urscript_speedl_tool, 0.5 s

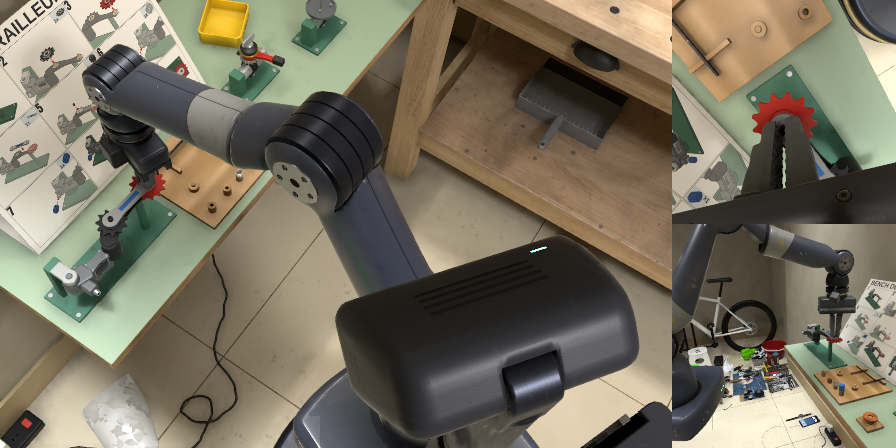R -227 1024 643, 0 100 0, 62 0 -79, 6. Base. Camera 1147, 5 87 49, 100 -6 0

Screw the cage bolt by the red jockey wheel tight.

speedl(in_tool([0.000, 0.001, -0.002, 0.01, 0.00, 1.58]), a=5)
rq_move(206)
set_base([0.000, 0.000, 0.000])
